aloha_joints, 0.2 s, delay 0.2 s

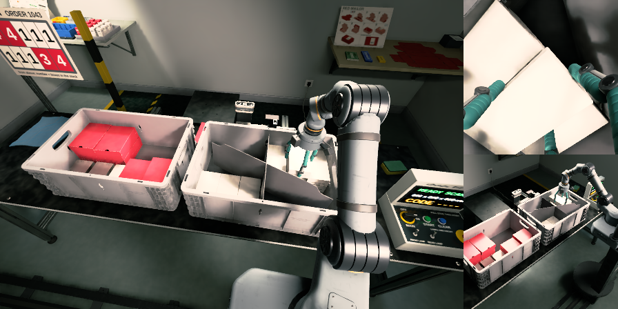R joints 15 -20 44 91 -13 51 -99, 630 -4 163, 2 0 -100, -100 0 -2, 106. Torso joints 740. Base. Head 10 49. Camera 16 182 871, 65 12 -75, 17 -98 0
[0.259, -0.343, 0.772, 1.586, -0.231, 0.891, -1.726, 0.83, 0.740, 0.000, 0.000, 0.000, 0.175, 0.848]

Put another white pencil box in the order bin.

[0.328, -0.368, 0.688, 1.732, -0.188, 0.727, -1.723, 0.75, 0.740, 0.000, 0.000, 0.000, 0.175, 0.848]
